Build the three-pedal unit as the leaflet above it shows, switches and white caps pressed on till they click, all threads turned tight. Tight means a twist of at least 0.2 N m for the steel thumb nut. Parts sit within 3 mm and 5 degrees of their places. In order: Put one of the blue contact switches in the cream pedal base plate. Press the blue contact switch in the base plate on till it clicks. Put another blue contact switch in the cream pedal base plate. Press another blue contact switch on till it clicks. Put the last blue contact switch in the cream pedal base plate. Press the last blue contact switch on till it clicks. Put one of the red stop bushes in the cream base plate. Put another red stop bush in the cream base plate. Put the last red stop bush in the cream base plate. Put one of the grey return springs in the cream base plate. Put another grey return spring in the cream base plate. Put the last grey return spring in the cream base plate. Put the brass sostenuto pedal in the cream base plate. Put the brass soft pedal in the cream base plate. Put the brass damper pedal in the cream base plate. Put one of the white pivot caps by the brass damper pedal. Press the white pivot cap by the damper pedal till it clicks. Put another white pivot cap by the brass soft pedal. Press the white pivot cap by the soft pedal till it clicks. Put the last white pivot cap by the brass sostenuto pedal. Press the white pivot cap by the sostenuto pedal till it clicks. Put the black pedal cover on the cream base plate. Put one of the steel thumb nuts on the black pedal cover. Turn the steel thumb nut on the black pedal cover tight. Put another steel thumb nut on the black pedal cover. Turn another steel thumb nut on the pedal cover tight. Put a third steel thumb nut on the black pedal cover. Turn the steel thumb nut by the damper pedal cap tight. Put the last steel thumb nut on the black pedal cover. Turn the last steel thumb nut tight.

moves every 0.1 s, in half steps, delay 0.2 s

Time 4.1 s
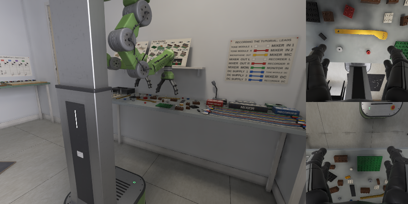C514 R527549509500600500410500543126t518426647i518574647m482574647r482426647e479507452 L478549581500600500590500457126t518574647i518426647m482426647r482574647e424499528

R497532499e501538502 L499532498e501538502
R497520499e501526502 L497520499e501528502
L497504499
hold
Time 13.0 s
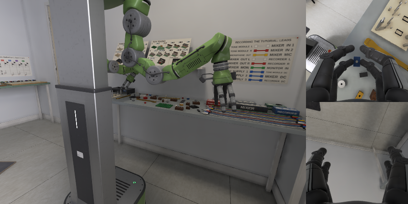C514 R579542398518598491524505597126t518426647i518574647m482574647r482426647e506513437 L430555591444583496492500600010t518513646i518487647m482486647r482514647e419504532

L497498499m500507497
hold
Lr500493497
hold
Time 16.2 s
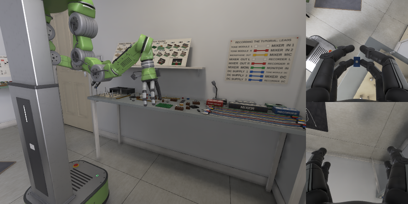C514 R502542414518598490524505597126t518426647i518574647m482574647r482426647e429514453 L353553607443582496492500600010t518513646i518487647m482486647r482514647e342502548

L497500502500504500500
L500502507500512500500
L506504513498522501500e505506497
L513506520498532504500e508504494
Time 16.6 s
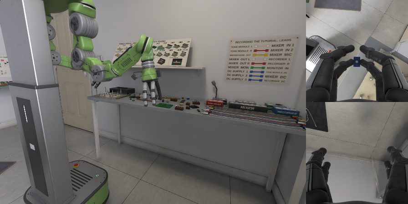C514 R502542414518598490524505597126t518426647i518574647m482574647r482426647e429514453 L354553607443582496493500600010t518513646i518487647m482486647r482514647e342502548

L519508528498546504500e508508490
L522512533498556504500
L525514536499562506500m500512497
L526514538502566506500r500488496
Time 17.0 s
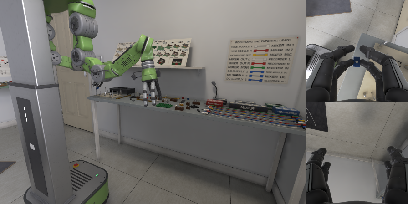C514 R502542414518598490524505597126t518426647i518574647m482574647r482426647e430514452 L357555612442581508517502599010t518513646i518487647m482486647r482514647e344503547

L526514538502570506500m500512496
L526514538502570506500
L527514540502570506500r500488495
L526514538503570505500m500512495
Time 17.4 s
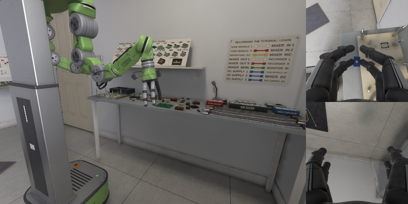C514 R502542414518598490524505597126t518426647i518574647m482574647r482426647e429514453 L363558621448578534560505580010t518513646i518487647m482487647r482514647e343509542

L528514537505570504500
L528514537505568504500
L525514536507568503500r500487495
L524514535507570503500m500512495
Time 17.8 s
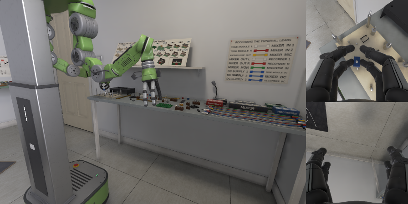C514 R502542414518598490524505597126t518426647i518574647m482574647r482426647e430514452 L370561630468576557591508541010t518513646i518487647m482487647r482514647e338515537

L524514535507570503500m500512494
L522514533508566502500r500487494
L517516529507558500500
L513516523506546498500
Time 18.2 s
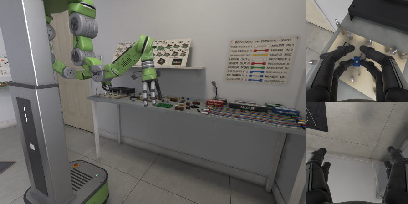C514 R502542414518598490524505597126t518426647i518574647m482574647r482426647e430514452 L378564638497573568599510493010t518513646i518487647m482487647r482514647e332519534

L507522514504530499500
L502528506502516499500
L498526501
L497520499502502499500
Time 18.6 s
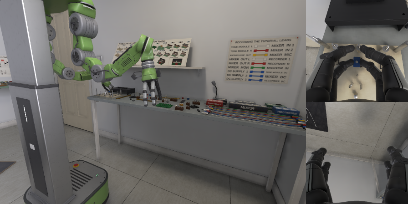C514 R502542414518598490524505597126t518426647i518574647m482574647r482426647e430514452 L382568643520570568591512461010t518513646i518487647m482486646r482513646e329520535

L497508499
Lm500513494r500487495
hold
hold
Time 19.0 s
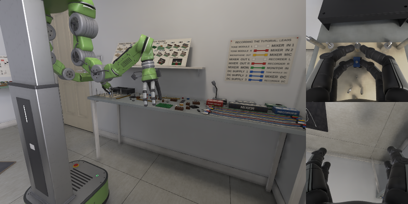C514 R502542414518598490524505597126t518426647i518574647m482574647r482426647e430514452 L382573643522570568590512458010t518513646i518487647m482486646r482513646e329521535

Lm500514495
hold
L500502500
L500504500
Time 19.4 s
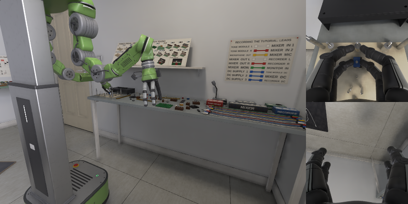C514 R502542414518598490524505597126t518426647i518574647m482574647r482426647e430514452 L382573643522570568590512458010t518513646i518487647m482486646r482513646e329521535

L499504498
L499504498
L497504499
L497502499
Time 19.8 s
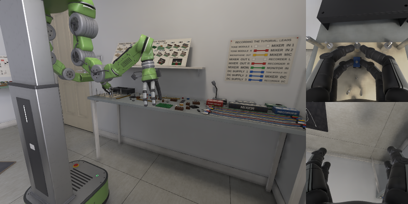C514 R502542414518598490524505597126t518426647i518574647m482574647r482426647e430514452 L383573643522570568590512459010t518513646i518487647m482486646r482513646e329521535

L498500497m500515495
L499500496
L499500496
L498500497496502498500
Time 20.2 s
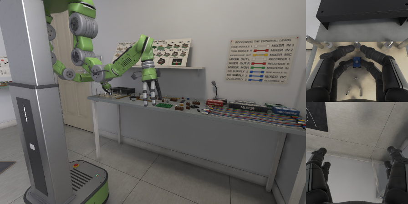C514 R502542414518598490524505597126t518426647i518574647m482574647r482426647e430514452 L383574643522570568590512459010t518513646i518487647m482486647r482513646e329521535

L498500501489502495500r500486495
L498500504484502494500m500515494
L496500505479500495500
L496502505479500495500
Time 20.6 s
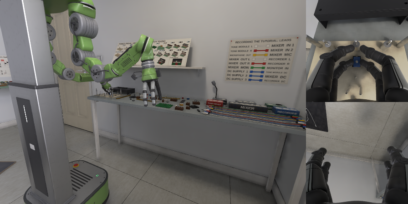C514 R502542414518598490524505597126t518426647i518574647m482574647r482426647e430514453 L383575643524572565590509457010t518513646i518487647m482486647r482513647e329521536

L497502507483500497500
L498502504490500500500t500506500i500495500m500510494r500493496
L497500502496500501500t500508500i500492500m500506494r500497496
L497500499m500504495r500498496
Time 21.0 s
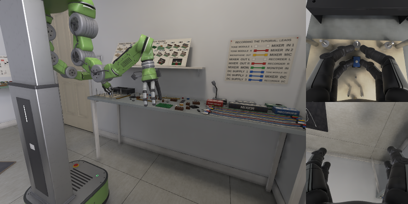C514 R502542414518598490524505597126t518426647i518574647m482574647r482426647e430514452 L383575644526579555590500456010t518513646i518487647m482486647r482513647e330518542

Lm500503496r500498497
Lm500501498r500499498
Lm500500499r500500499
Lm500499500r500501500
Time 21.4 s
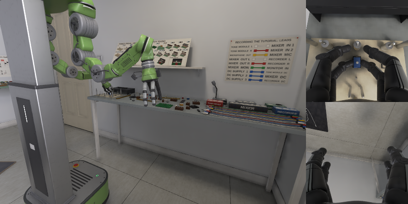C514 R502542414518598490524505597126t518426647i518574647m482574647r482426647e430514452 L383576644526580553590500456025t518520646i518480647m482486644r482515644e331517543

Lm500499501r500502501
Lm500498502r500503502
Lm500496502r500504502
Lm500496502r500504502
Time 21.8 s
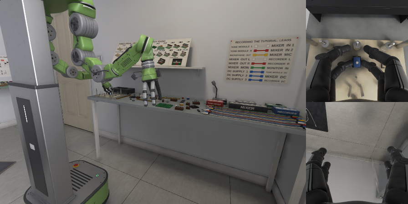C514 R502542414518598490524505597126t518426647i518574647m482574647r482426647e430514452 L383575644526580553590500456025t518521646i518479647m482484643r482516644e331517543

Lm500496502
hold
L497492499
L497486499
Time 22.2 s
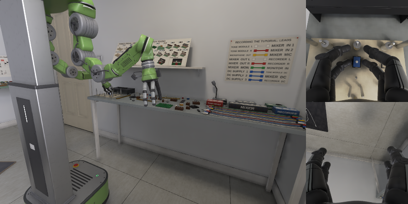C514 R502542414518598490524505597126t518426647i518574647m482574647r482426647e430514452 L383575644526580553590500456025t518521646i518479647m482480646r482520647e331517543

L496480501
L496480501
L498480501
L497484499
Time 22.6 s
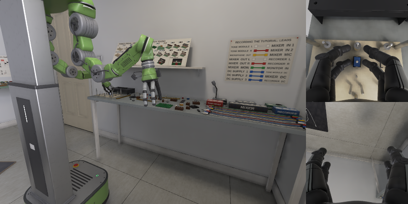C514 R502542414518598490524505597126t518426647i518574647m482574647r482426647e430514452 L382572644526580553590500456025t518521646i518479647m482479647r482521647e330517543

L497490499
hold
Li500501500m500501500r500499500
Lt500496500i500506500m500506500r500495500
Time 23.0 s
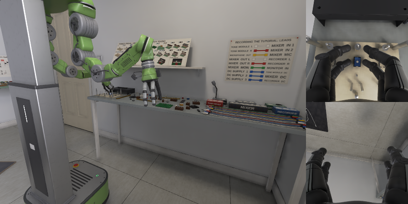C514 R502542414518598490524505597126t518426647i518574647m482574647r482426647e430514452 L382570645526580553590500456025t518521646i518479647m482479647r482521647e330516542

hold
Lt500496501i500506500m500506500r500495500
Lt500496501i500506500m500506500r500495500
Lt500495500i500506500m500506500r500495500
Lt500494500i500506500m500506500r500494500
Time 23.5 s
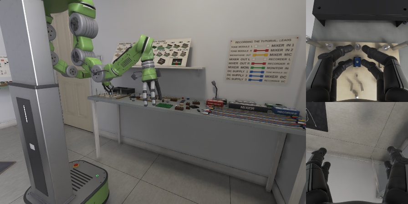C514 R502542414518598490524505597126t518426647i518574647m482574647r482426647e430514452 L382570645526580553590500456016t518517647i518484647m482485647r482516647e330516543

Lt500494500i500506500m500506500r500494500
Lt500494500i500506500m500506500r500494500
Lt500494500r500494500
Lt500495498i500508497m500508497r500493497
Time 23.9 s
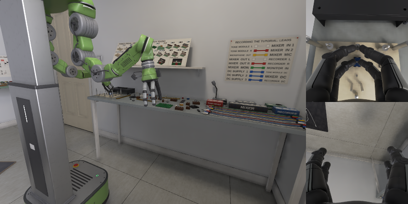C514 R502542414518598490524505597126t518426647i518574647m482574647r482426647e430514452 L382570645526580553590500456003t518510647i518491647m482491647r482510647e330516543

L499502498t500485492i500522488m500522488r500479488
L499506498t500493496i500511495m500511495r500490495
L497510499t500496498i500507497m500507497r500494498
L497514499i500506497m500506497r500495498
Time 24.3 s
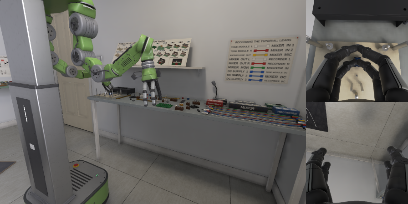C514 R502542414518598490524505597126t518426647i518574647m482574647r482426647e430514452 L382570645526580553590500456000t518506647i518495647m482495647r482506646e330516543

L497518499
L498524497t500496498m500506497
L496532498i500506498m500506498r500495498
L495538496t500497498m500506498
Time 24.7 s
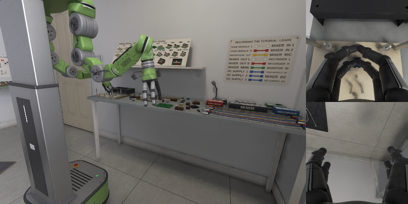C514 R502542414518598491524505597126t518426647i518574647m482574647r482426647e430514452 L383572645526580554590500456000t518506647i518494647m482494647r482506646e331516543

L495540496m500505498
L495540496496500501500r500495499
Li500505498r500496499
Lm500505499
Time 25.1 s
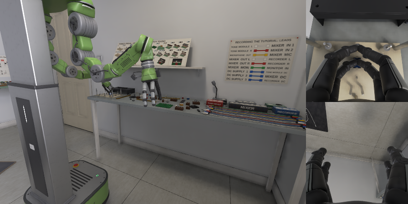C514 R502542413518598491524505597126t518426647i518574647m482574647r482426647e429514453 L382572645527579555590500456000t518507646i518495647m482494646r482507645e331517543

L495538496
L497534495
L497530495
L497520495
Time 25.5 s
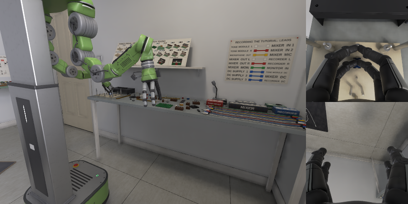C514 R502542413518598491524505597126t518426647i518574647m482574647r482426647e429514453 L383572645527580554590500456000t518507646i518495647m482494645r482507645e331517543

L497508495t500497498m500504499
L495496496i500504498
L496486498
L497476495t500497499
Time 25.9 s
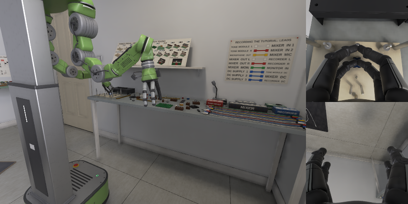C514 R502542414518598490524505597126t518426647i518574647m482574647r482426647e430514453 L382572645526580553590499456000t518507646i518495647m482494646r482507646e331517543

L496472493
L488472479
L479474459i500503498r500497498
L468474435
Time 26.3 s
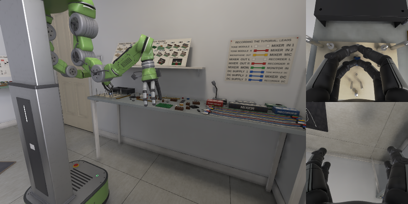C514 R502542414518598490524505597126t518426647i518574647m482574647r482426647e430514452 L382568644526580553590499456000t518508646i518495647m482494646r482507646e330516542

L459478419
L454482408
L452486404
L452488404
